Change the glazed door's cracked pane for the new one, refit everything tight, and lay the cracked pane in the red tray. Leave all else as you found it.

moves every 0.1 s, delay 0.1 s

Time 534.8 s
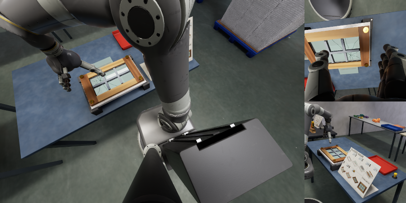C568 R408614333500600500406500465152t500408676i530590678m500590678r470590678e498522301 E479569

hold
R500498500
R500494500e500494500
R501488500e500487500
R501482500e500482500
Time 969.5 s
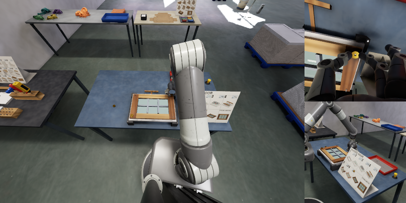C556 R545688396499600500600501491018t500479675i530594676m500520678r470597676e522551328 E511557

R502500501500511499500t500498500m500502500
R502501501500469499500t500497500m500503500
R502501500500450500500t500497500m500503500
R500500499500446500500i500502499r500501499
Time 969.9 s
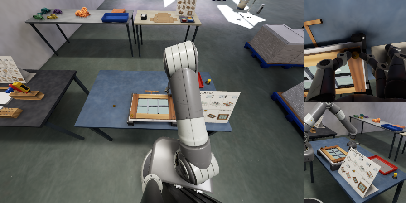C556 R545688396500600501600500494025t500475676i530594676m500523678r470599675e525550328 E511557

R500500499500446500500t500499499
R500500499500446500500t500499499
R501500499500447500500i500508497r500507496
R500500499500448499500
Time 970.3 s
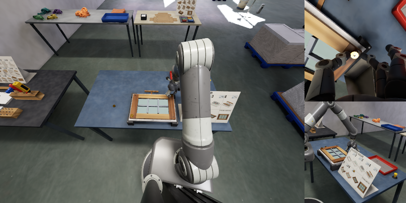C556 R545688396500600501570499571028t500473675i530596675m500525678r470600674e535548327 E511557

R500500500500447499500i500507497r500506496
R500500500499447500500t500500501i500511493r500510493
R500500500499447500500t500499501i500515490m500501500r500514490
R500500500500447500500i500516489r500513491
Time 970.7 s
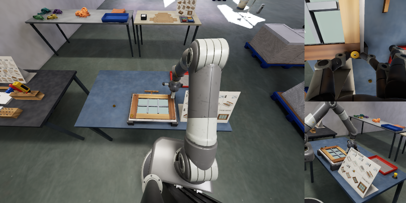C556 R545688396500600501495499600029t500473675i530608669m500525678r470610668e544548327 E511557

R500499500500447500500i500512491r500510493
R501500500500448500500i500507494r500507495
R501500500500448500500i500504496
R500500500500447500500t500503500i500503498m500497500r500502498
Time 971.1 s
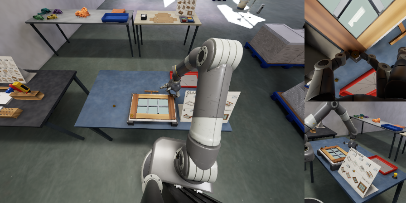C556 R545688396500600501423499564031t500472676i530622659m500526678r470623658e553548327 E511557

R499500500500447499500t500505500m500495500
R500500500500450499500t500505500m500495500
R500500500499468500500t500505500m500495500
Rt500505500m500499500
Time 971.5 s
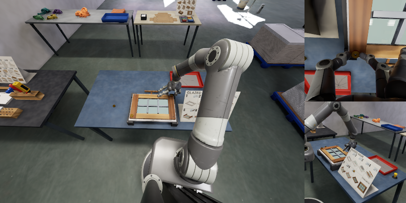C556 R545688396500600501400500492023t500476676i530625657m500523678r470622659e560550327 E511557

R501500499500499500500t500502499m500495498
Rt500507497i500497503m500486495r500500499
R500501499500503500500t500513495i500493506m500476491r500496503
R500501500500521500500t500515494i500493506m500474489r500493506
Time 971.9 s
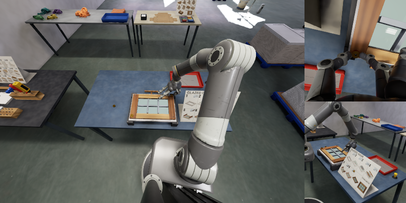C556 R545688396500600501401500488021t500478675i530623658m500522678r470620661e560550327 E511557

R501500499500543500500t500515494i500492506m500474489r500494505
R500500499500553500500i500492506r500495503
R500500500500554501500i500492506r500495503
R500500500500553501500i500492505r500497502
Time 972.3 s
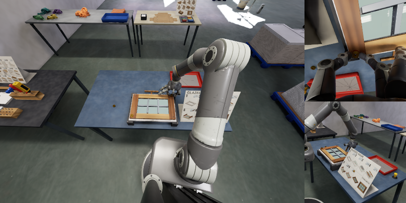C556 R545688396500600500414500550018t500479675i530614666m500521678r470609669e553548327 E511557

R500500500500553500500i500492505
R500500500500553500500i500493504
R500500500500553500500i500492504r500503498
R500500501500553500500e476500500
